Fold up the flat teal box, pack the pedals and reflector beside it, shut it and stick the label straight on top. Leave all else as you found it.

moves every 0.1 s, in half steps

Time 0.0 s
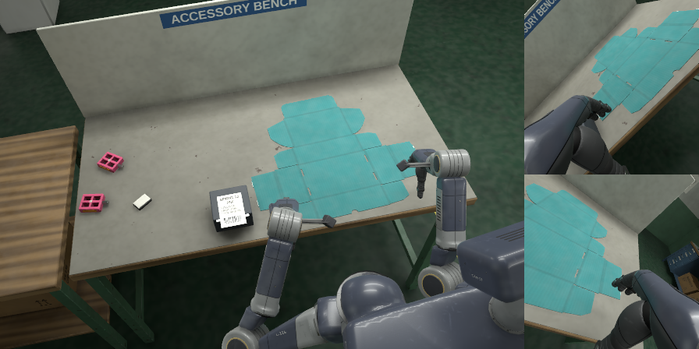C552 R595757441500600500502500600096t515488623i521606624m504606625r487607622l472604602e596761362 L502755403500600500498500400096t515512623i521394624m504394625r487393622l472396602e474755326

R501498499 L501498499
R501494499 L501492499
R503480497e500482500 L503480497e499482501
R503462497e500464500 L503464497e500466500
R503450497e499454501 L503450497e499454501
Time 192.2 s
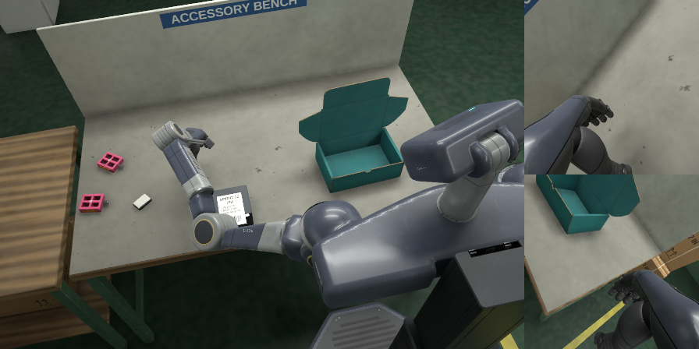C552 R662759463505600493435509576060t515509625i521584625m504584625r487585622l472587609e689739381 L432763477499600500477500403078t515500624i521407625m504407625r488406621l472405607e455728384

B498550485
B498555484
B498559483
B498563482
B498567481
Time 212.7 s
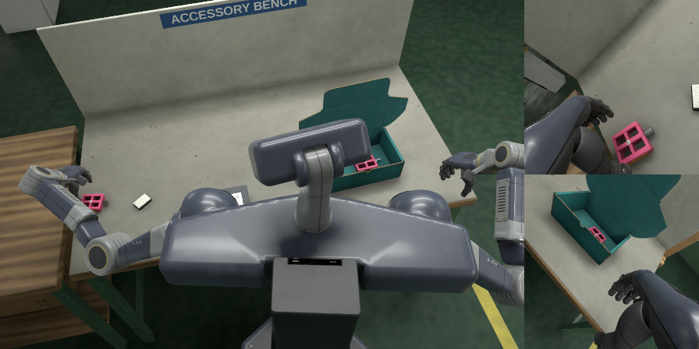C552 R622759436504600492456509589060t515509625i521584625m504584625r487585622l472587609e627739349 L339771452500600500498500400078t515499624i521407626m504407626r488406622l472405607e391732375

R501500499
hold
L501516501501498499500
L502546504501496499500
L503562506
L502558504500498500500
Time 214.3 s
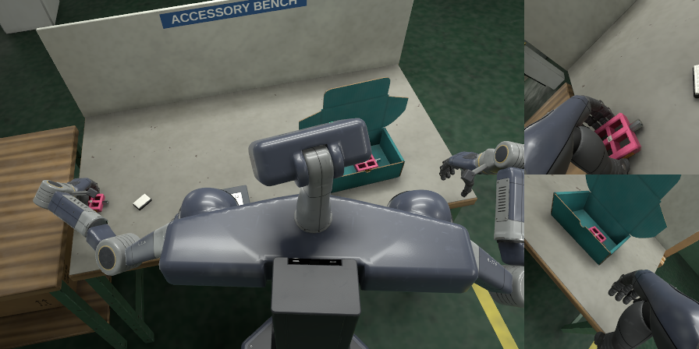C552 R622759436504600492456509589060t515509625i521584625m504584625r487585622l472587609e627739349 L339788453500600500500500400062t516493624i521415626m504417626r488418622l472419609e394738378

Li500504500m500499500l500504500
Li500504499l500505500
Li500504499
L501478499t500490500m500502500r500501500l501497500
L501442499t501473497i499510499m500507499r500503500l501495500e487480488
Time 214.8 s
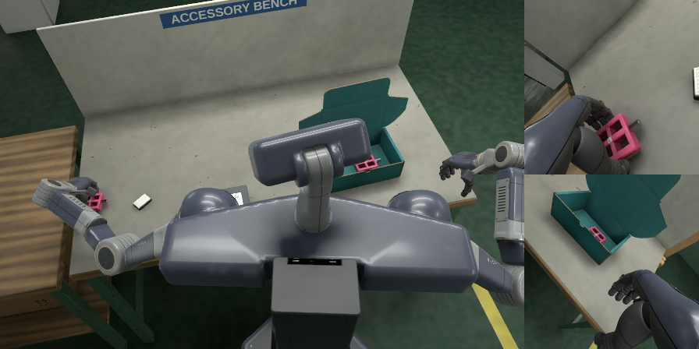C552 R622759436504600492456509589060t515509625i521584625m504584625r487585622l472587609e627739349 L339787453500600500500500400060t515493624i521419625m504416625r488416622l472424609e394738377

L501416499t503459491i499518498m500511498r500505499e484470485
L503410497t503459490i499522497m500511498r500506499e484468488
L513416498t503458488i499526495m501514497l500502500
L528428499i500527495m501515497l500503500
L545444501500498500500t502459488r500506500
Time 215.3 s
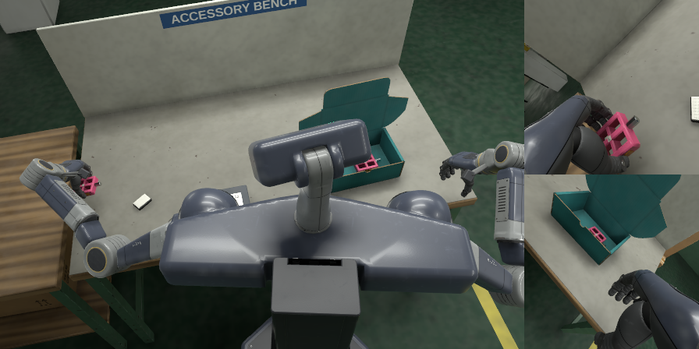C552 R622759436504600492456509589060t515509625i521584625m504584625r487585622l472587609e627739349 L343764453500600500501500400055t517488625i521418625m504417625r488417621l473422609e391731373

L562460503t501459488
L579476502500498500500
L595486503500498500500e518532468
L605494504501496499500e521534471
L611498503e523536478
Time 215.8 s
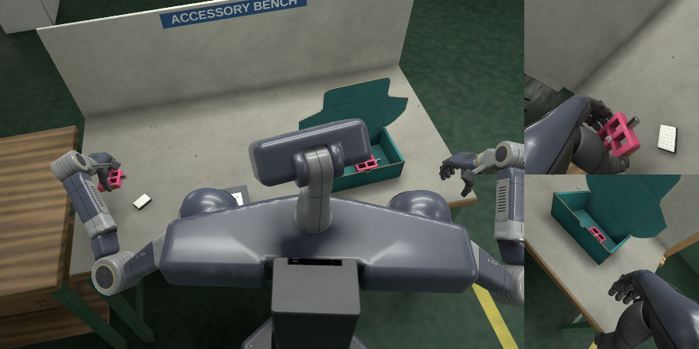C552 R622759436504600492456509589060t515509625i521584625m504584625r487585622l472587609e627739349 L364759454500600500503500400055t516488625i522418625m504418625r488418622l473422609e395739365

L612500505499498499500e523534486
L612498505499498499500e520530493
L611498506500496500500e518526498
L609500505e519524503
L611498503500498500500e516522509
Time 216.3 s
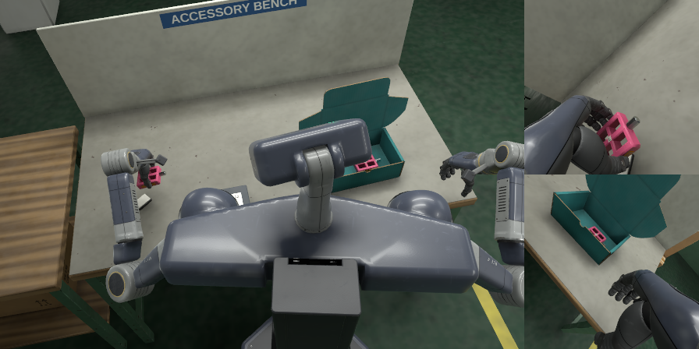C552 R622759436504600492456509589060t515509625i521584625m504584625r487585622l472587609e627739349 L398759456500600500506500400055t516488625i522418625m504418625r488418622l473422609e401747363

L611498503500498497500e514520518
L609498505500496497500e511516524
L609500505e509512532
L611500503500498500500e506510541
L609500505500498500500t500458488i499526495r501506499e507508552
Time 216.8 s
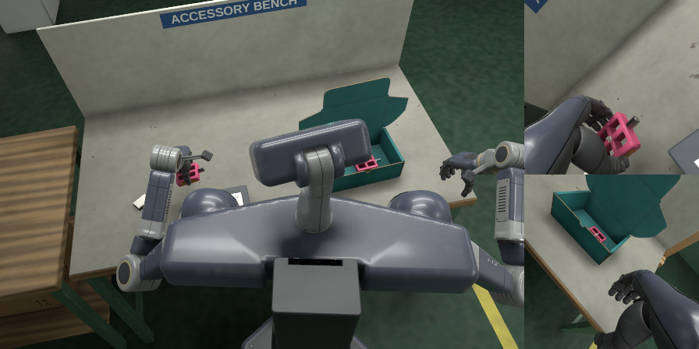C552 R622759436504600492456509589060t515509625i521584625m504584625r487585622l472587609e627739349 L428760458500600500509500400055t516488625i522418625m504418625r487419622l473422609e404752370

L609498505500496500500e509504562
L609498505e510500572
L609500505499498499500e515498581
L609500505499496499500e521496592
L609498505501496499500e531492596
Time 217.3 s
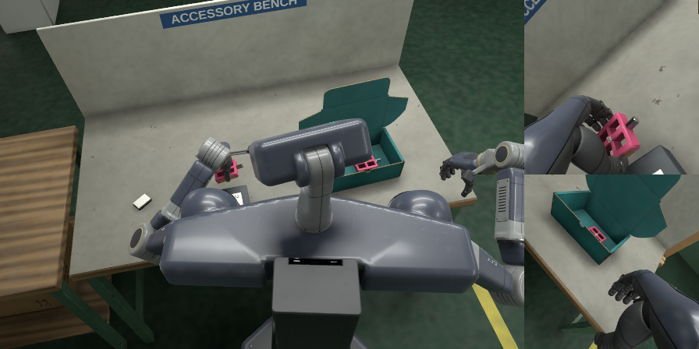C552 R622759436504600492456509589060t515509625i521584625m504584625r487585622l472587609e627739349 L458760459500600500512500401055t515488624i522418625m504418625r488419621l473422609e407751391

L609498505e543490599
L608500503500498500500e556488599
L609500505e567486596
L608498506501502499500e572484584
L607496508501510499500e571482573
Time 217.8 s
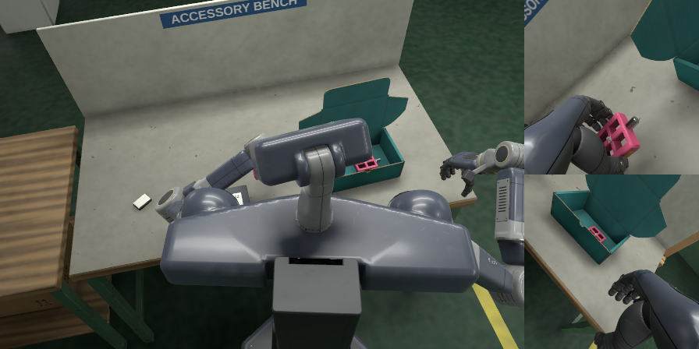C552 R622759436504600492456509589060t515509625i521584625m504584625r487585622l472587609e627739349 L485760461500600500513500401055t515488624i522418625m504418625r488419621l473422609e423748417

L603496512500518500500e567480561
L598496517500526500500e559478551
L596494520501528499500e554476544
L594494521500524497500e558476540
L597494524500516497500e571474538
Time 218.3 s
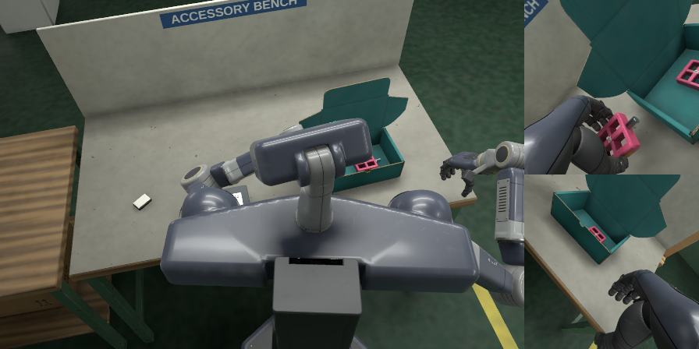C552 R622759436504600492456509589060t515509625i521584625m504584625r487585622l472587609e627739349 L515759467500600500491500400055t515488624i522418625m504418625r488419621l473422609e440742431

L599496525501504499500e584472536
L602498525501492499500t503458488e596470531
L603500526501482499500e609468523
L603500526501476499500e614464515
L603500529501474499500e616460503
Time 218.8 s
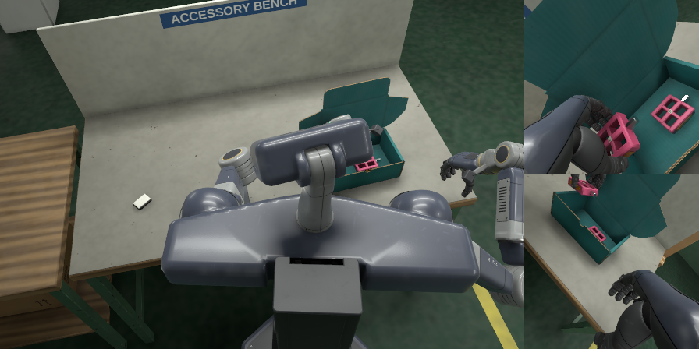C552 R622759436504600492456509589060t515509625i521584625m504584625r487585622l472587609e627739349 L541759474500600500501500400055t515488625i522418625m504418625r488419621l473422609e467733439

L600500529501476499500e617456493
L599502528501476499500
L586512524501478499500
L565528518503484500500
L536544514503490500500
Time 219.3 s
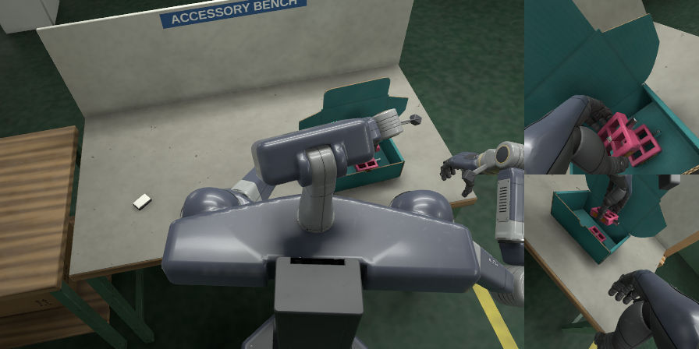C552 R622759436503600492456509589060t515509625i521584625m504584625r487585622l472587609e627739349 L568764481500600500522500402055t515488625i522418625m504418625r488419621l473422609e496723433

L513560509501494499500
L500564506
L497554503
L496542502
L496532499
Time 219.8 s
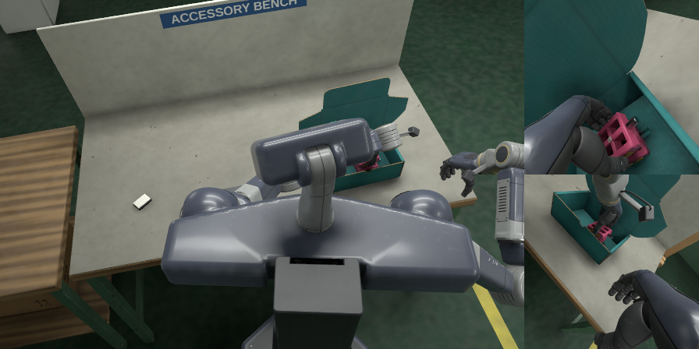C552 R622759436504600492456509589060t515509625i521584625m504584625r487585622l472587609e627739349 L569779483500600500524500403055t515489625i522418625m504418625r488419621l473422609e500727429

L497520497t501478497i499513499m500507499r500503500
L497512497t499500500i500499500m500500501r500500501
Lt500501500i500498500m500498500r500499500l500498500
Lt500502500i500497500m500497500r500498500l500497500
Lt500502500i500496500m500496500r500496500l500495500
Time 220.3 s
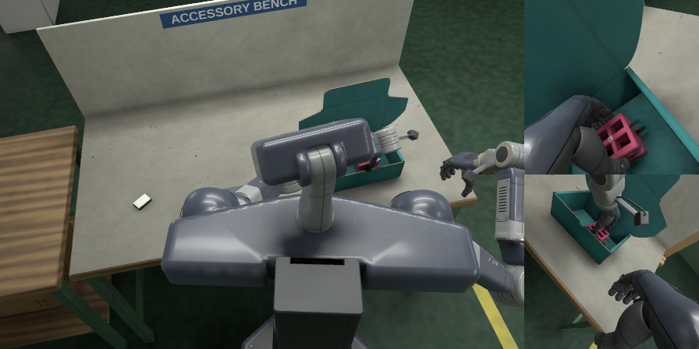C552 R622759436503600492456509589060t515509625i521584625m504584625r487585622l472587609e627739349 L569781483500600500524500403061t515492625i521415625m504416625r488417621l473420609e500728428

Lt500508499i500493500m500493500r500492500l500490500
Lt500509499i500492500m500492500r500492500l500491500
Lt500505500i500497500m500496500r500495500
Lt500501500l500496499
L497498497t500498501
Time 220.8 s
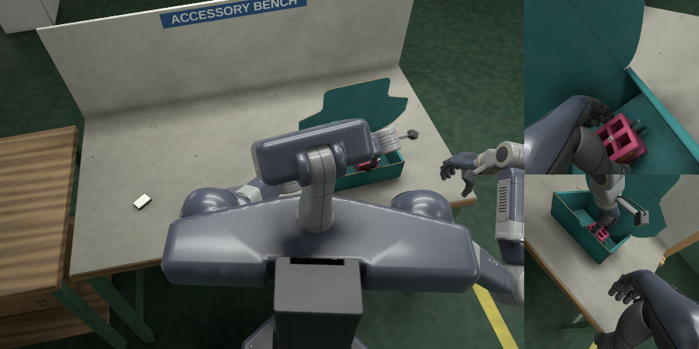C552 R622759436503600492456509589060t515509625i521584625m504584625r487585622l472587609e627739349 L569781483500600500524500403075t515499624i522409626m504409626r488409622l472410609e500728428

Lt500498500l500497499
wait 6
R496498499 L496496499
hold
R497498497
hold
hold
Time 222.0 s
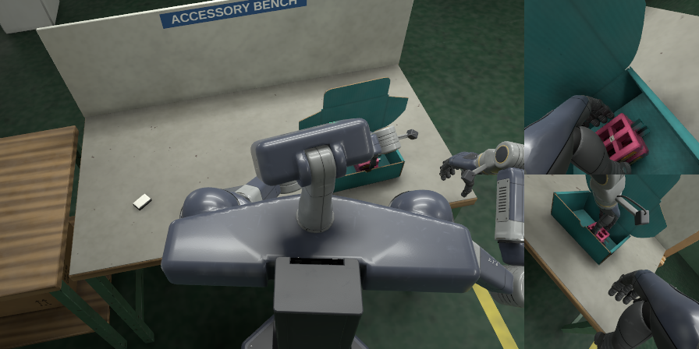C552 R622759436503600492456509589060t515509625i521584625m504584625r487585622l472587609e627739349 L568780483500600500524500403073t515497624i522409626m504409626r488408622l472407608e500728428

L497462494t500495500i499504500m500504500r500504500l500504501
L497426492t500494500i499510500m500511500r500511500l500510501e495468517
L484420488500502500500t500494500l500507501
L468434484500508500500t500495500i500504500m500505500r500505500l500505500
L440456480500516500500t500495500i500502500m500502500r500502500
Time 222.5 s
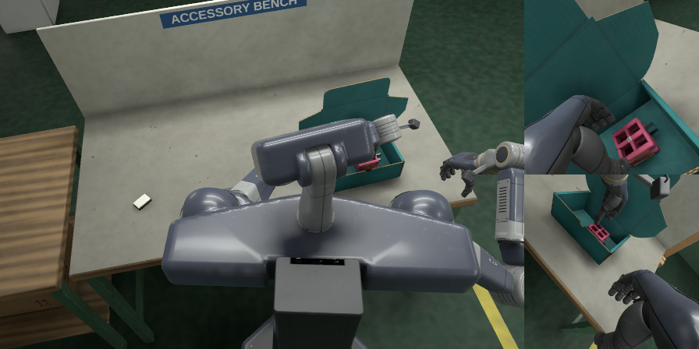C552 R622759436503600492456509589060t515509625i521584625m504584625r487585622l472587609e627739349 L565765480501600501521500402057t515491624i521418626m504419626r488419622l472416609e494725433

L414476473499520501500t500497500i500502500m500501500
L398486469499524501500t500490499i500506499m500504499
L395490469500526500500t500497500i500501500m500501500e386538512
L394492468500526500500t499500500e384534503
L394494468499524501500m500498500e389532491
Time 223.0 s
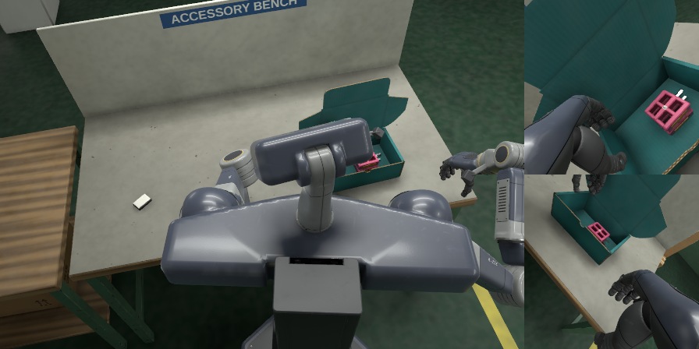C552 R622759436503600492456509589060t515509625i521584625m504584625r487585622l472587609e627739349 L540761473501600501499501400048t515484624i521421625m504421625r488419622l473417609e464735438

L394494471499518501500t500502500m500499500e397530482
L394494474499512501500e402526473
L393494475e409524466
L391494480499498501500e415524460
L392496482499490501500e423522457
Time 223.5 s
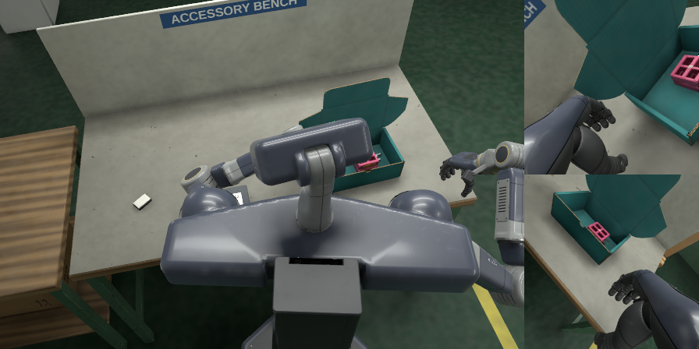C552 R622759436503600492456509589060t515509625i521584625m504584625r487585622l472587609e627739349 L511759466500600501491501400051t515486624i521420626m504420625r488419622l473417609e438743430

L392498482499486501500e428520451
L393498484499482501500e432520447
L392498485500480500500e439518442
L392496485500480500500e440516438
L392496485499480501500e445514433
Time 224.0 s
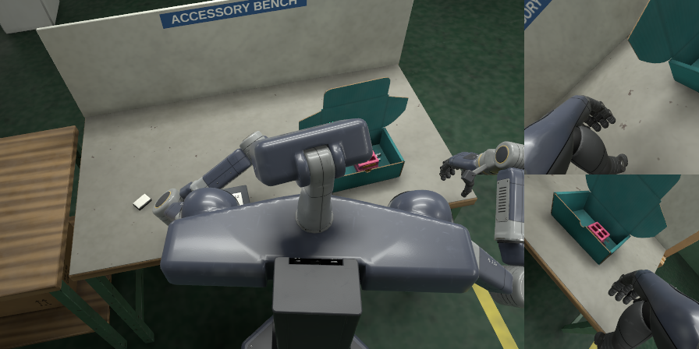C552 R622759436503600492456509589060t515509625i521584625m504584625r487585622l472587609e627739349 L482759462500600501507501400051t515486624i521420626m504420625r488419622l473417609e420748414

L392498485499480501500e451512429
L392498485500480500500e457512426
L392498485500480500500e463512425
L392498485500478500500e471510425
L392500485499478501500e478508426
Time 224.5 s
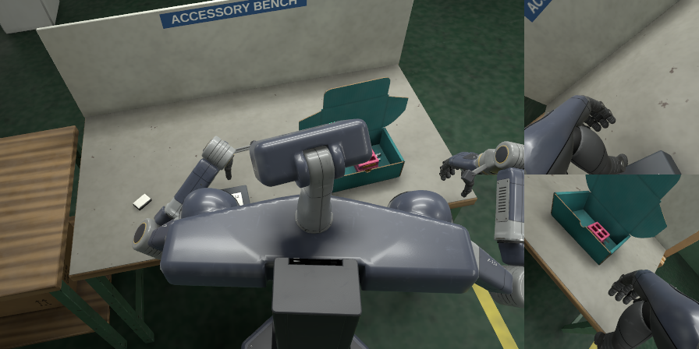C552 R622759436503600492456509590060t515509625i521584625m504584625r487585622l472587609e627739349 L455758459500600501524500403051t515486624i521420626m504420625r488419622l473417609e408752393

R499498499 L393502487499478501500e485508430
L393508489500476500500e490508434
L393514489500474500500
L393518489500474500500
L393520489500472500500
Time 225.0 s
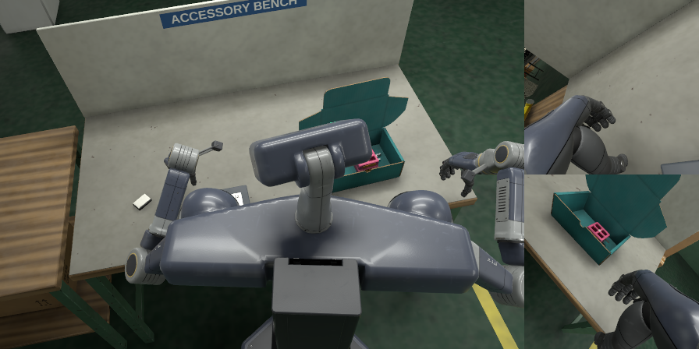C552 R622759436503600492456509589060t515509625i521584625m504584625r487585622l472587609e627739349 L423761456501600500548500412051t515486624i521420626m504420625r488419622l473417609e407755375

L395520491500470503500e502502462
L395522491500470503500e500498467
L395522491501472501500e500498476
L395522491500472500500e499500483
L395522491500472500500e495496490
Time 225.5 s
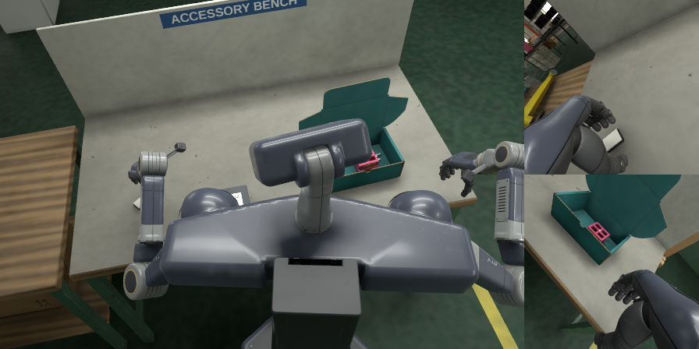C552 R621759436504600492456509589060t515509625i521584625m504584625r487585622l472587609e627739349 L394767454500600500570500428051t515486624i521420626m504420625r488419622l473417609e407755367

L402520492501472501500e494494495
L439512493501482501500
hold
hold
hold
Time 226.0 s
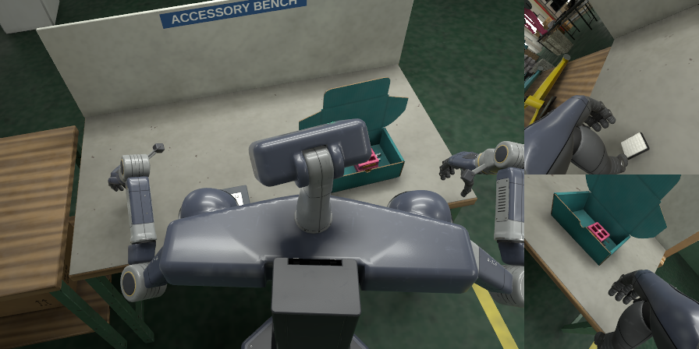C552 R621759436504600492456509589060t515509625i521584625m504584625r487585622l472587609e627739349 L380770453500600500578500438051t515486624i521420626m504420625r488419622l473417609e406754366

hold
hold
hold
R501500499 L501500499
hold
hold
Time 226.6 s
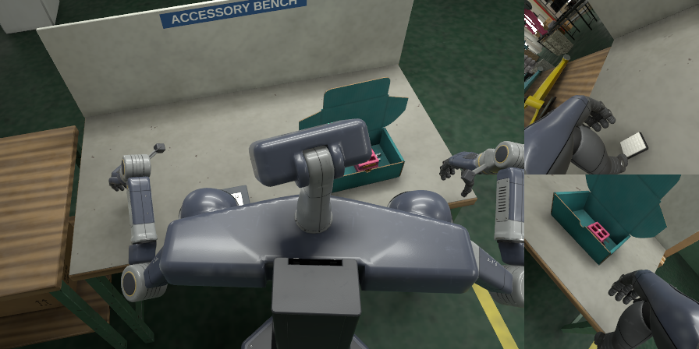C552 R622759436504600492456509589060t515509625i521584625m504584625r487585622l472587609e627739349 L381770453500600500578500438051t515486624i521420626m504420625r488419622l473417609e407754366

hold
L501532501500506500500
L503562503500512500500
L503566503500510500500
L501552501500506500500t500496500i500504500m500504500r500504500l500504500e522516488
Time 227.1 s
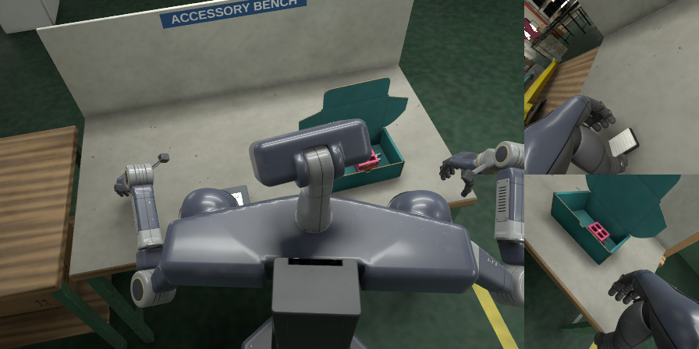C552 R622759436504600492456509589060t515509625i521584625m504584625r487585622l472587609e627739349 L381780454500600500574500433051t515486624i521420626m504420625r488419622l473417609e412759364

L501544499t500495500i500505500m500505500r500505500l500505500e516512488
L500536497i500505500m500505500r500505500l500505500
L500520497t500496500i500505500m500505500r500505500l500505500
Lt500496500i500506500m500505500r500505500l500505500
Li500506500m500505500r500505500l500505500
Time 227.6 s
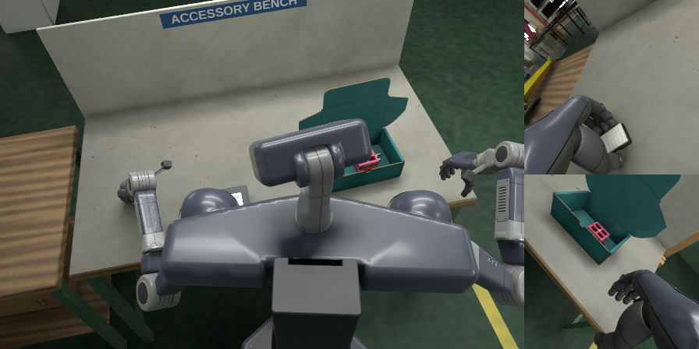C552 R622759436504600492456509589060t515509625i521584625m504584625r487585622l472587609e627739349 L381788454500600500574500432036t515480624i521429626m504428625r488427622l472426609e415761362

Lt500497500i500506500m500505500r500505500l500505500
Lt500496500i500506500m500505500r500505500l500505500
Lt500501500i500501500m500505500r500505500l500505500
Lt500493499i500505499m500502499r500507500l500506500
Lt502477494i500512496m500504498r500505500
